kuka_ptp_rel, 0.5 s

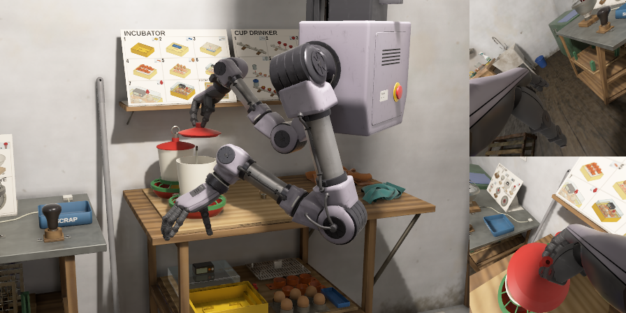R joints 42 -3 94 3 -96 17, 649 -222 325, 4 25 -97, 99 -17 0, 19, tips 15 30 124, 22 63 125, 5 65 125, -12 42 56, -28 39 51. L joints -21 -8 139 147 83 -138, 350 226 126, 12 1 -99, -62 -78 -9, 96, tips 15 12 123, 26 -105 124, 5 -106 125, -16 -106 122, -40 -102 103. Torso joints 547. Base. Camera -566 1372 641, 54 -81 -21, -83 -56 0

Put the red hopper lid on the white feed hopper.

R: PTP_REL {A1 -0.91, A2 -1.14, A3 -1.66, A4 0.13, A5 2.22, A6 -2.03}
R: GRIP(4.5)
L: PTP_REL {A1 0.18, A2 0.24, A3 -0.06, A4 0.11, A5 0.17, A6 0.11}
